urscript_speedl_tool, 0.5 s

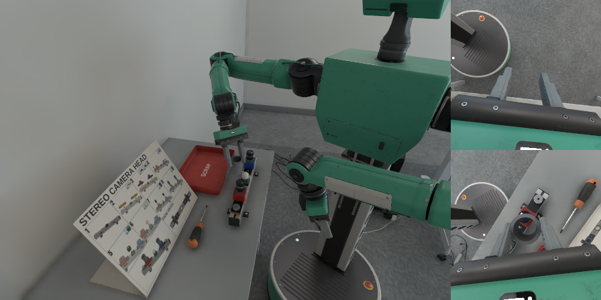R 36 524 746, 20 90 -39, -88 0 -47, 44. L 278 559 483, 40 91 -12, -28 0 -96, 45. Base. Camera 744, 0 54 84, 100 1 0

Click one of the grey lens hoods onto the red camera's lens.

speedl(in_tool([0.005, -0.009, 0.051, 0.03, -0.01, -0.05]), a=5) # right
rq_move(176) # right
speedl(in_tool([0.000, 0.000, 0.000, 0.00, 0.00, 0.00]), a=5) # left
rq_move(151) # left
set_base([0.000, 0.000, 0.000])
